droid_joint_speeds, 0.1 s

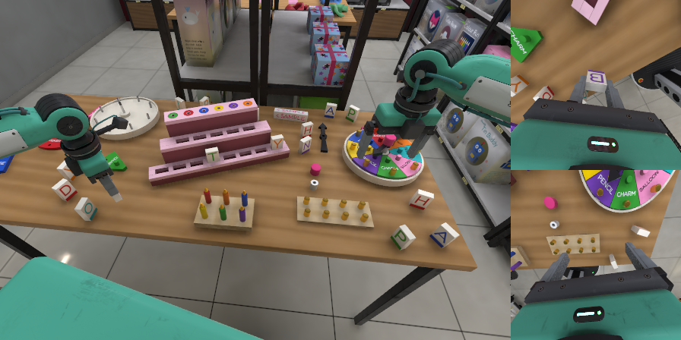R joints 95 32 -92 92 -86 91 -139, 627 -138 985, 0 -1 -100, 32 -95 0, 110. L joints 102 95 -110 122 84 -84 -5, 392 499 897, 0 1 -100, -54 -84 0, 37. Torso joints 600. Base. Camera 129 26 1390, 64 21 -74, 31 -95 0

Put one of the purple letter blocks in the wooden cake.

[0.00, 0.00, 0.00, 0.01, 0.00, 0.00, 0.01, 0.00, 0.02, -0.30, 0.17, -0.15, 0.18, -0.11, 1.22, 0.75, 0.000, 0.000, 0.000, 0.00]
